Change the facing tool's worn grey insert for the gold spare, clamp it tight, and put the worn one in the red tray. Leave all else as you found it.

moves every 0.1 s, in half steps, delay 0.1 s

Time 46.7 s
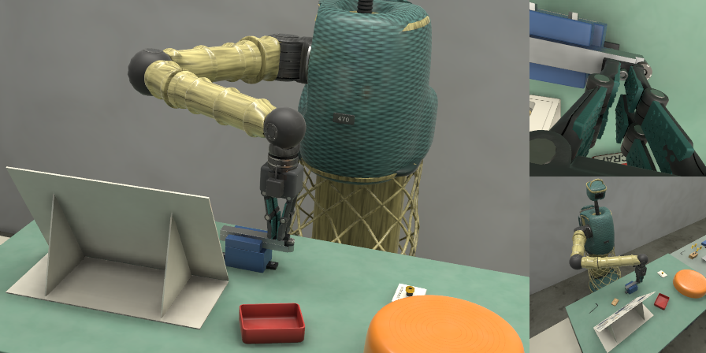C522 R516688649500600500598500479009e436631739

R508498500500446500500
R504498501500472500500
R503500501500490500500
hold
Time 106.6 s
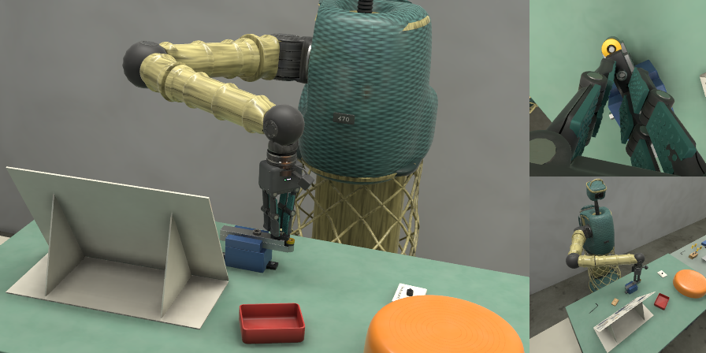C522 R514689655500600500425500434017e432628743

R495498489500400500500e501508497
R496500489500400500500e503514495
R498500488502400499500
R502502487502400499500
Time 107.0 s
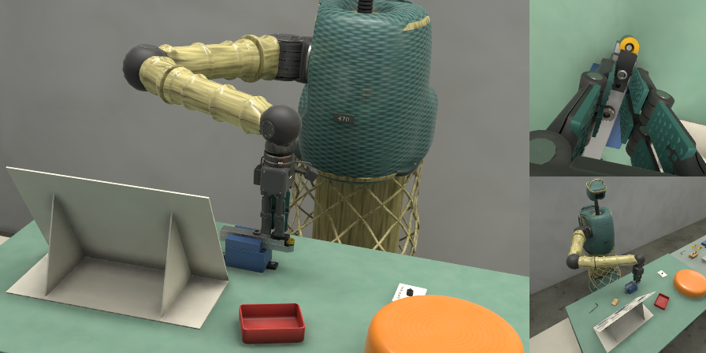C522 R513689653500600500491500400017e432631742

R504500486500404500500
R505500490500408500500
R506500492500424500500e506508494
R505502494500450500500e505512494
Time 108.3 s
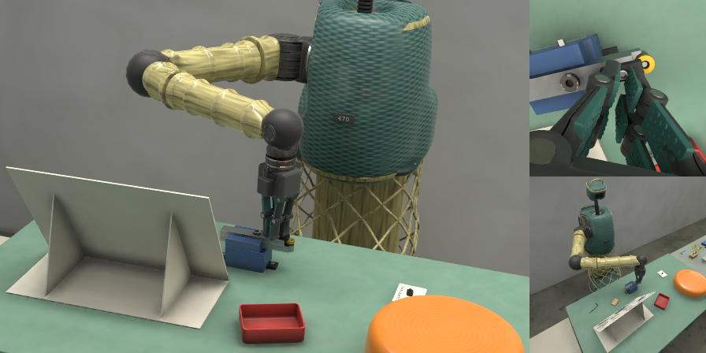C522 R513690650500600500554500416008e433631741

R498500513500600500500e494496506
R502500514500600500500e494496506
R504500513500598500500
R506500513500598500500
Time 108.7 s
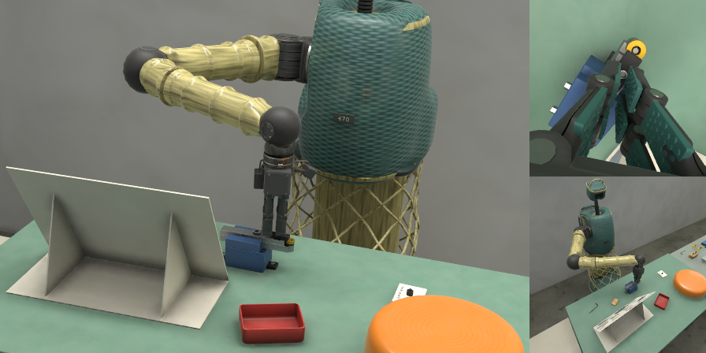C522 R513690653499600499482499402008e432630742

R508500512500598500500
R509500510500600500500e499494503
R511500509499600498500e502494499
R513500507499600498500e502494499
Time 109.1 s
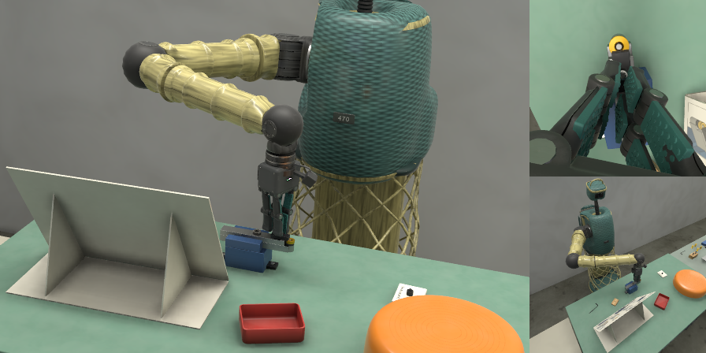C522 R514690656499600500421499439008e432627743

R514500504500598500500e505494496
R515500502500600500500
R515500500500604500500
R513500496500604500500
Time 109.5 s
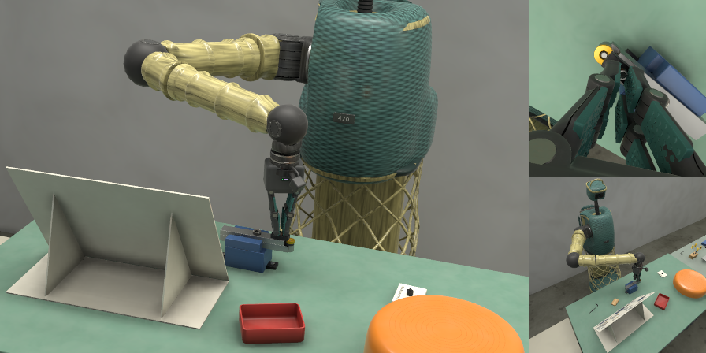C522 R517690656500600500400500509008e433625742

R513500494500602500500e510492493
R512500492498604501500e510494493
R510500491497606499500e510492493
R507500489497602499500e509488495
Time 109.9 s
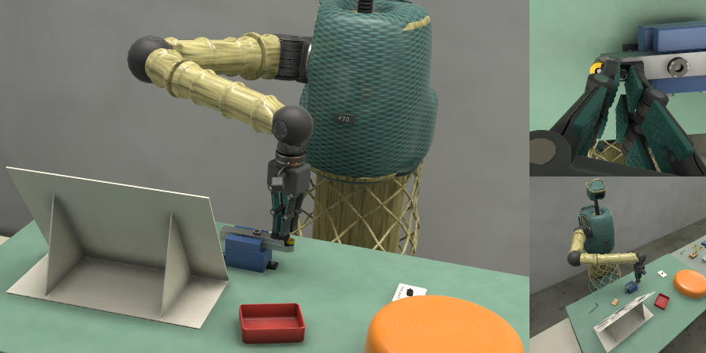C522 R519690655499600500435500576009e436623740

R505500488500598500500e509488495
R503500489500588500500e512488492
R501500491500562500500e507492496
R501500496498534501517
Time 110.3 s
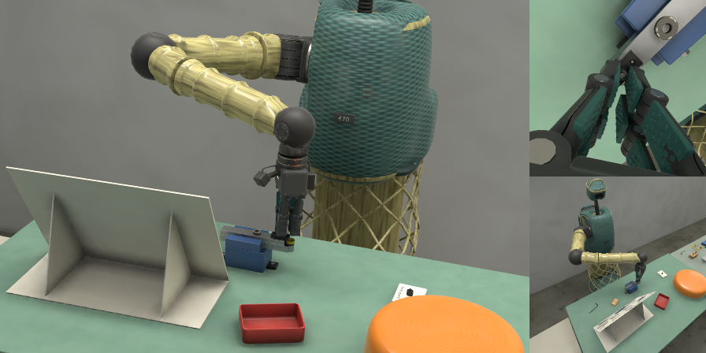C522 R520690653500600500496500600009e438620739

R499500498498514501500
R500500500
hold
hold
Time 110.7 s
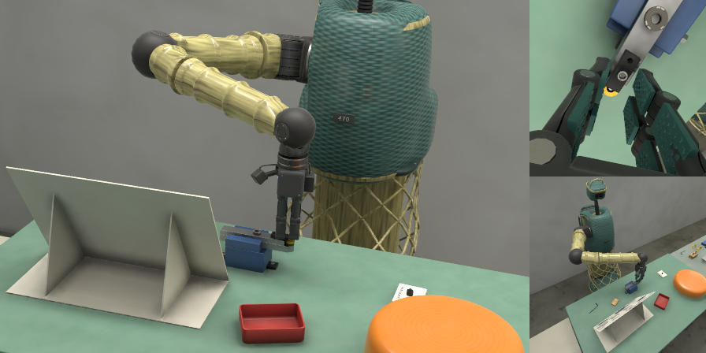C522 R520690652500600500506500600026e438620739

hold
R494478502500494500504
R483460507499486498505
R450464520501462496500
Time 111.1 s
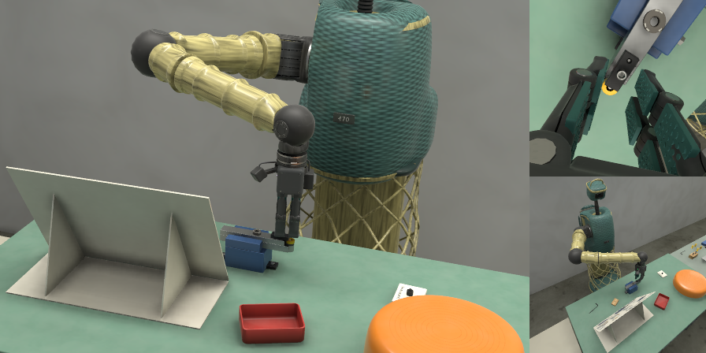C522 R519685653500600499501501600031e436618741

R416486533500438494500e432518559
R396496537498426492500e420528573
R394500535498422492500e423530576
R397498532496422493503
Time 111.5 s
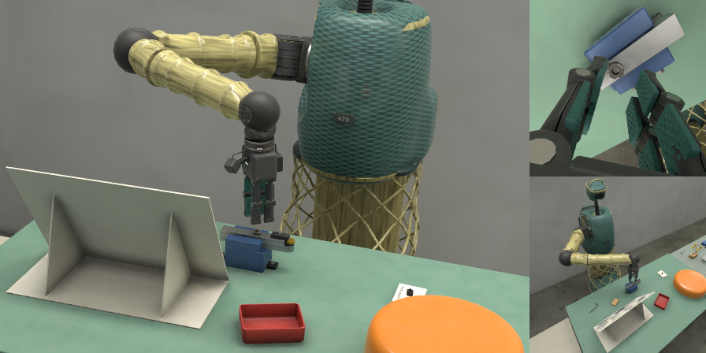C522 R498683660505600499452503588031e421623755

R398496530494422494505
R396498528494418494500
R395500527493418492500e451528570
R397500526491418492500e454530569
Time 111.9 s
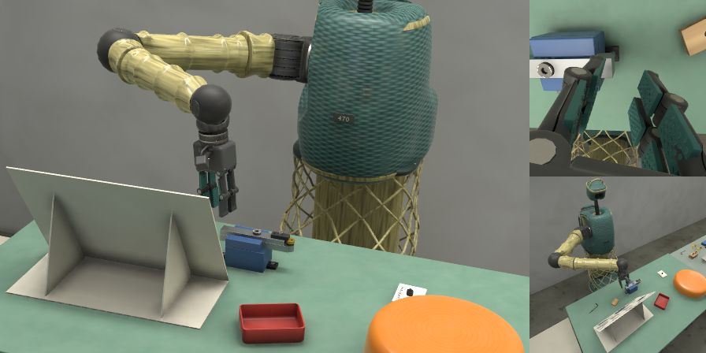C522 R476683666512599499412511545036e409628771

R401498525489418493500e460530565
R405496525487418493500
R407498525486420494504
R409498524486420494500
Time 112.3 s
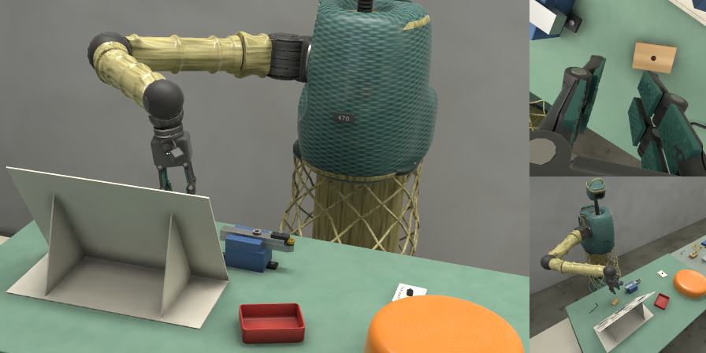C522 R454683672518598498402517486036e401633785

R410496526484420495505
R413496529484420495500e479518553
R416496533482420495500e479522555
R416498535479420494500e482522550
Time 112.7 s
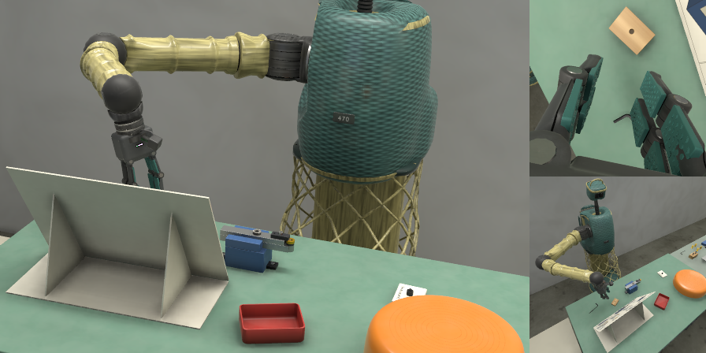C522 R435682678523597497429515432041e396637796

R415500537479420494500
R420514540480424496500
R428534537480432496503
R446560529484448497500
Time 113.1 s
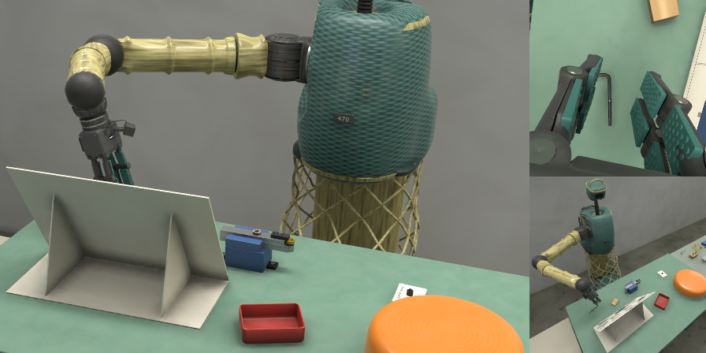C522 R418685686529596497476504403041e393641807

R469578516491472499500
R490576507498488501500
R501558502
R504534499e501516502
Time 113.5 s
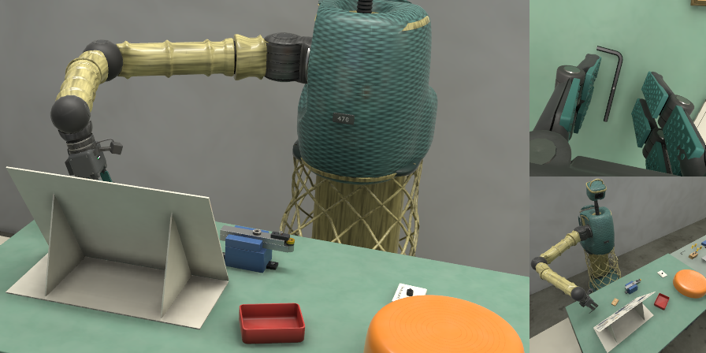C522 R413701688530595497490500400044e392645810

R502514499
hold
hold
hold
hold
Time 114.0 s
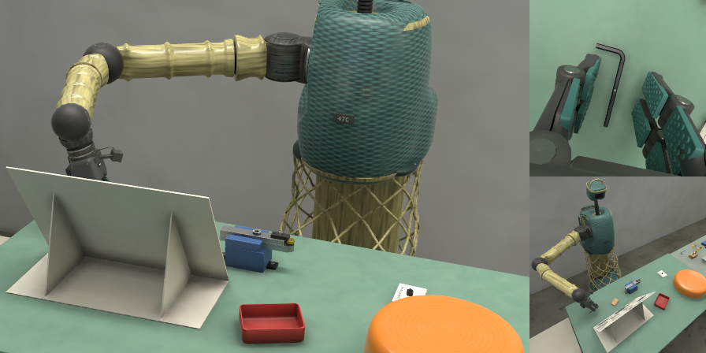C522 R413703688530595497490500401044e392647810

R504512499500498500475
R503524497500494500471
R503528497
R502522499
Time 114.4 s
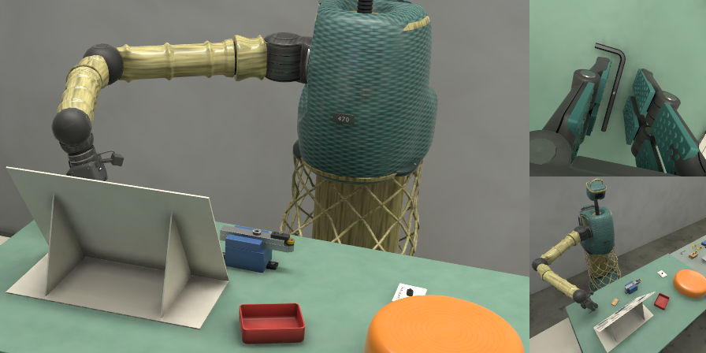C522 R413707688530595498493500400015e392648809

R501518502
R501514502
R502508499
hold
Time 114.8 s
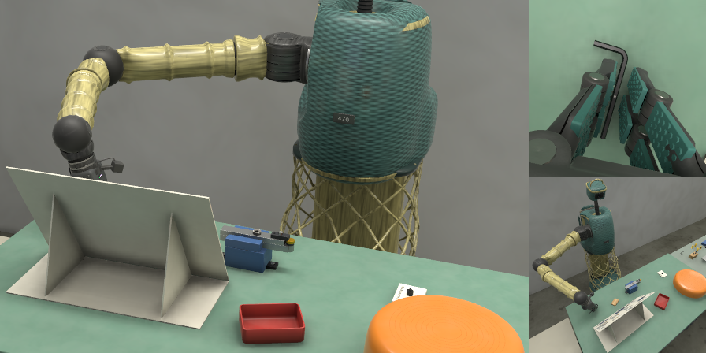C522 R413710688530595498492500400015e392649809

hold
R502502499500500500492
hold
hold
hold
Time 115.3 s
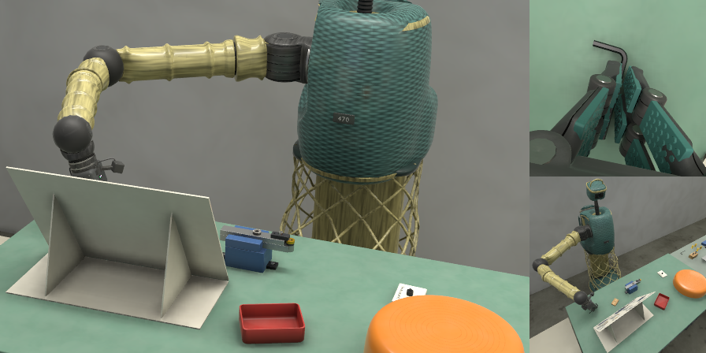C522 R414710688530596498492500400005e392649809

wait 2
R502486499
R508470498500502500500
R527444492500512500500
R546426486500522500500
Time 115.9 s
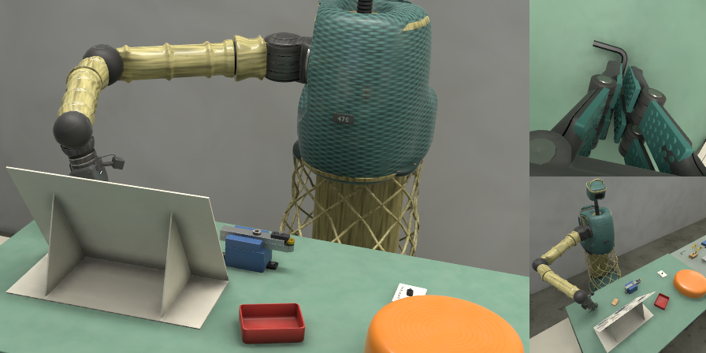C522 R416704687530595497489500401005e392647809

R557414480500526500500e501478491
R564416478500530500500e503482484
R576428474500536500500
R587446471500542500500
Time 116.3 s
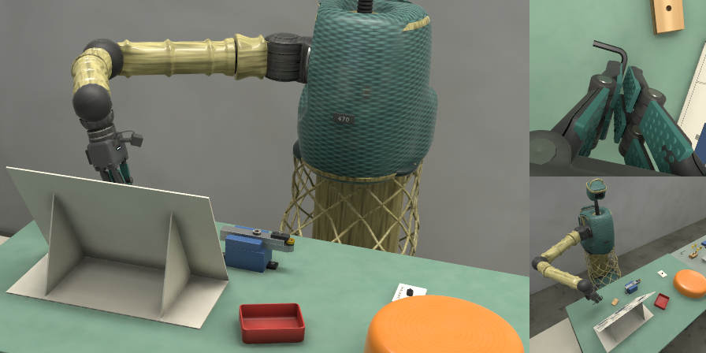C522 R429687682528596490467500406005e393642806

R596470466500548500500
R600488465500550500500
R600498465500550500500e513492456
R601498466500550500500e516494451
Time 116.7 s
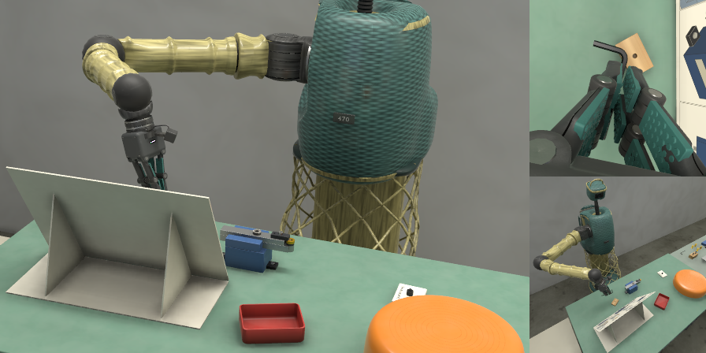C522 R450683675522596481435500424005e395638798

R601500466499552498500e520494443
R601498466500552500500
R599500467498552501500
R599500469498552501500
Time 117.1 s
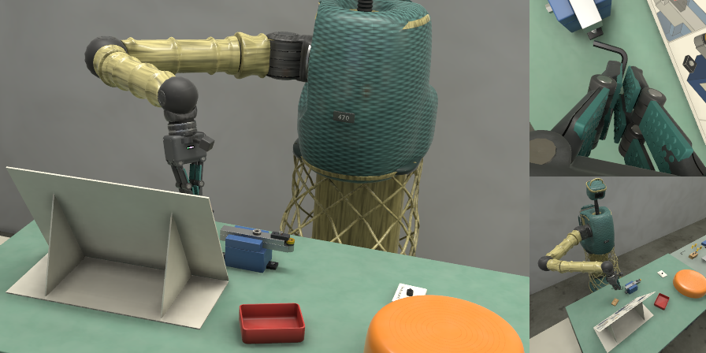C522 R471683668513596474411500454005e401635784

R597498470500550500500
R597498470500550500500e546488419
R597500470498552501500
R598498471498552501500
